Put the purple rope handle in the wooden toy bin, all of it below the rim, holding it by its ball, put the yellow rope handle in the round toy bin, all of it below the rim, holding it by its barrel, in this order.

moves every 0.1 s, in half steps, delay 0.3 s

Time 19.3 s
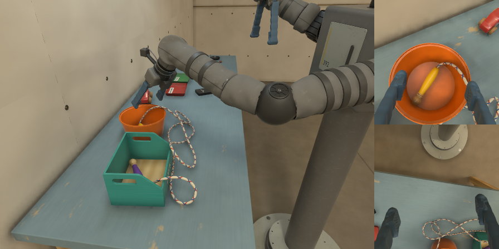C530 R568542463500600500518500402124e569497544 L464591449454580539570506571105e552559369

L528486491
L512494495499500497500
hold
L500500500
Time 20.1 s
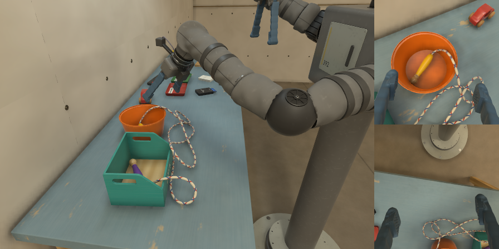C530 R568542463500600500518500402124e569497544 L476584444455581539571505570124e554557355

hold
hold
hold
hold
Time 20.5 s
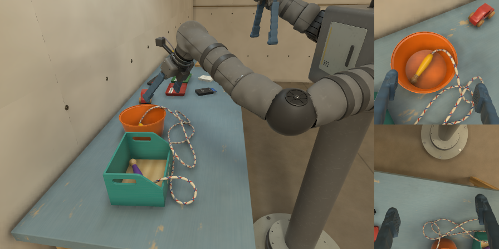C530 R568542463500600500518500402124e569497544 L476584444455581539571505570124e554557355

hold
hold
hold
hold
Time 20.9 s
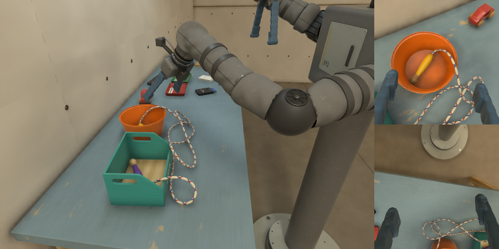C530 R568542463500600500518500402124e569497544 L476584444455581539571505570124e554557355

done
